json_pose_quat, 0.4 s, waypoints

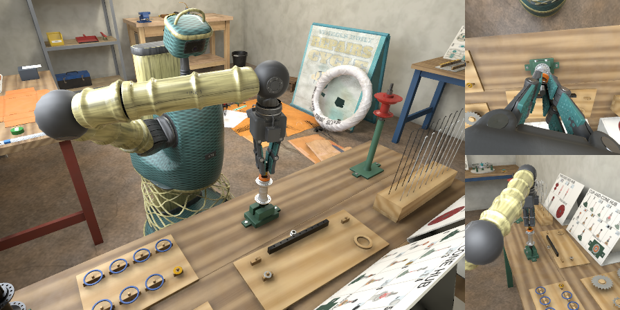R 657 -164 192, 1 1 -100, 50 87 1, 13. Base. Camera 1081 -671 622, -63 58 -52, 67 74 0
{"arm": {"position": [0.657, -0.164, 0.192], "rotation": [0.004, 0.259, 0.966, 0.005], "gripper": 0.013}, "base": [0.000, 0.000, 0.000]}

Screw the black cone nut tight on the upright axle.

{"arm": {"position": [0.656, -0.164, 0.192], "rotation": [0.001, 0.622, 0.783, 0.008], "gripper": 0.007}}
